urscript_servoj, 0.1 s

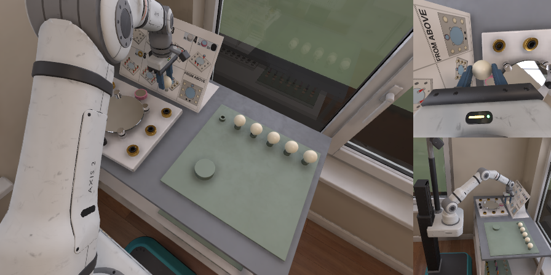R joints -29 51 71 -1 57 -69, 645 325 134, 1 0 -100, -99 -15 -1, 44. Torso joints 480. Base. Camera 205 -106 671, 50 26 -82, 56 -82 8
servoj([-0.5099, 0.8899, 1.2428, -0.0104, 1.0020, -1.2055])
rq_move(154)
set_torso([0.480])
set_base([0.000, 0.000, 0.0000])

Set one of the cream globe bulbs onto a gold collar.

servoj([-0.5784, 0.9209, 1.1810, 0.0006, 1.0369, -1.2993])
rq_move(176)
set_base([0.000, 0.000, -0.0001])
